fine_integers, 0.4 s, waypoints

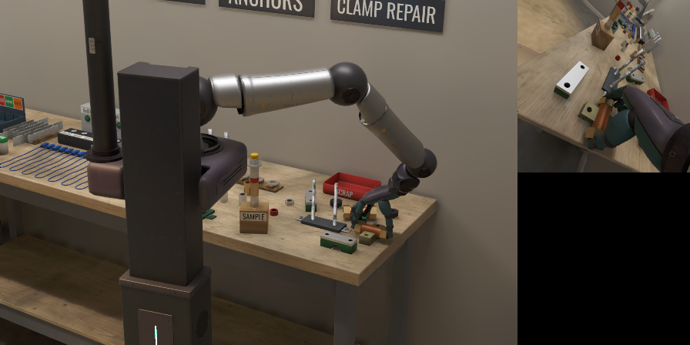R 449 -345 32, 0 0 -100, 23 97 0, 87, tips 15 -1 125, 22 102 125, 4 101 126, -12 98 122, -27 94 107. Base. Camera -1503 -717 969, 88 31 -37, 34 -94 0
44923,-34500,3219,-3588,-31186,-27,8681,1496,-66,12529,2166,10166,12527,394,10065,12559,-1245,9810,12158,-2709,9409,10729,0,0,0

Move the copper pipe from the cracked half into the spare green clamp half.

44959,-34353,4152,-3585,-31174,5,7206,1787,4815,11973,2050,7107,12810,406,8376,12496,-1244,9773,12164,-2789,9717,10560,13,17,3
